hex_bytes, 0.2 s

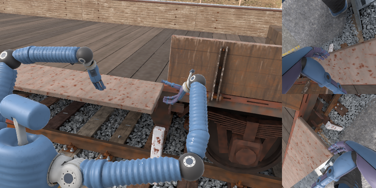R 168 577 1348, -90 11 42, 23 94 26, 116, tips 15 -27 139, 23 111 142, 6 111 142, -11 112 137. L -238 526 1385, 10 41 91, -32 -85 42, 116, tips 15 27 139, 23 -111 142, 6 -111 142, -10 -112 137. Camera 2069, 2 41 91, 100 -5 0

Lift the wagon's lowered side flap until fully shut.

76E9E18368738989120008008008008008008008008008008008008007676CB86E819627A32000800800800800800800800800800800800800
